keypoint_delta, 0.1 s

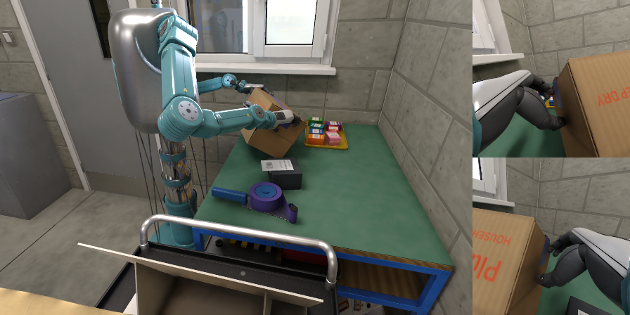R 182 406 963, 22 72 65, 93 -35 7, 55, tips 14 12 125, 21 82 126, 4 82 125. L 132 406 1252, 41 72 -56, -91 35 -22, 54, tips 13 -13 124, 20 -82 125, 4 -82 126. Base. Camera 1409, -1 49 87, 100 3 0

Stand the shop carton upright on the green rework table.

R518496510457499494473522499t506499500i502500500m500500500 L511497500467498493482520499t507502500i503499500m500499500 B500500500
